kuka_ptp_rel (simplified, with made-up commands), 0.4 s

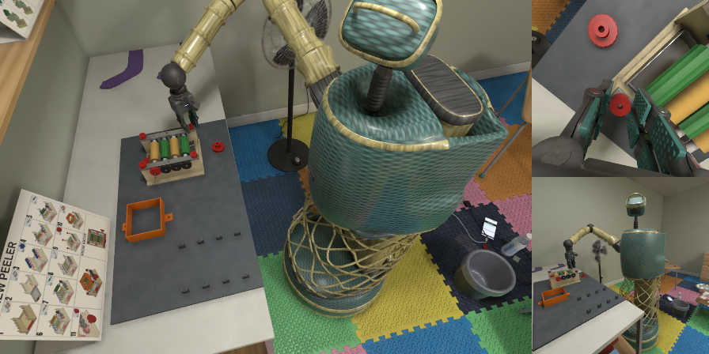R joints 152 58 18 122 -71 -65 -81, 589 -401 131, -1 1 -100, 86 51 0, 30. Torso joints 554. Base. Camera 434 569 1012, -9 -58 -81, -98 20 -4

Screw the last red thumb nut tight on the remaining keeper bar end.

PTP_REL {A1 1.50, A2 -2.80, A3 -3.18, A4 0.08, A5 1.97, A6 3.09, A7 26.96}
GRIP(0.5)
SET_torso({t1 0.9})
